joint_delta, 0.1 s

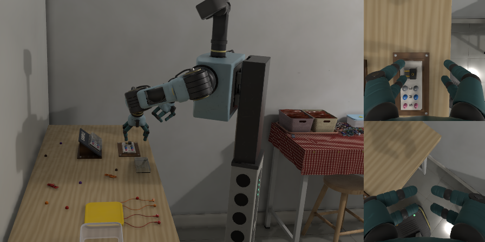R joints 54 89 -84 126 -136 58 -12, 411 -392 83, 38 -17 -91, -42 -91 0, 21, tips 19 -19 109, 19 18 109, -19 18 109, -19 -18 109. L joints 68 -8 -94 63 -113 60 -79, 463 -175 54, 15 -30 -94, -90 -44 0, 74, tips 19 45 131, 19 -45 131, -19 -45 131, -19 44 132. Torso joints 743. Base. Camera -306 1766 765, 26 -92 -29, -96 -28 6

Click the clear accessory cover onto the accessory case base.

R500500500501499501501500t500500500i500500500m500500500r500499500 L512587487635491533551501t500500500i500500500m500500500r500500500 B500500500
